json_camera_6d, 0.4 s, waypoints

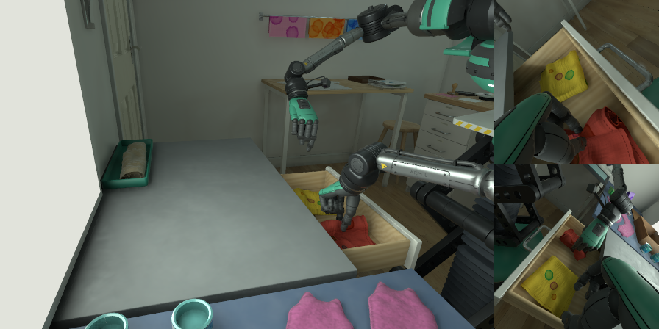R 177 -62 915, -3 92 39, 22 39 -90, 22, tips 15 22 124, 15 73 126, 7 44 74, -10 40 66, -21 39 59. L 234 148 746, 2 96 27, 23 26 -94, 0, tips 15 -38 124, 17 -53 125, 7 -45 63, -10 -43 56, -22 -42 51. Base. Camera 1089, 2 -92 -39
{"right": {"position": [0.177, -0.062, 0.915], "rotation": [0.975, -0.059, 0.212, 0.219, 0.388, -0.895], "gripper": 0.022, "thumb": [0.015, 0.022, 0.124], "index": [0.015, 0.073, 0.126], "middle": [0.007, 0.044, 0.074], "ring": [-0.010, 0.040, 0.066], "little": [-0.021, 0.039, 0.059]}, "left": {"position": [0.234, 0.148, 0.746], "rotation": [0.974, -0.077, 0.214, 0.226, 0.256, -0.940], "gripper": 0.000, "thumb": [0.015, -0.038, 0.124], "index": [0.017, -0.053, 0.125], "middle": [0.007, -0.045, 0.063], "ring": [-0.010, -0.043, 0.056], "little": [-0.022, -0.042, 0.051]}, "base": [0.000, 0.000, 0.000]}

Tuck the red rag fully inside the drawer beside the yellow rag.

{"right": {"position": [0.177, -0.062, 0.915], "rotation": [0.975, -0.059, 0.212, 0.219, 0.388, -0.895], "gripper": 0.022, "thumb": [0.015, 0.022, 0.124], "index": [0.015, 0.072, 0.126], "middle": [0.006, 0.044, 0.075], "ring": [-0.010, 0.040, 0.066], "little": [-0.021, 0.039, 0.059]}, "left": {"position": [0.236, 0.150, 0.739], "rotation": [0.975, -0.072, 0.212, 0.222, 0.219, -0.950], "gripper": 0.000, "thumb": [0.019, -0.065, 0.112], "index": [0.022, -0.028, 0.111], "middle": [0.007, -0.045, 0.063], "ring": [-0.010, -0.043, 0.056], "little": [-0.021, -0.042, 0.051]}, "base": [0.000, 0.000, 0.000]}
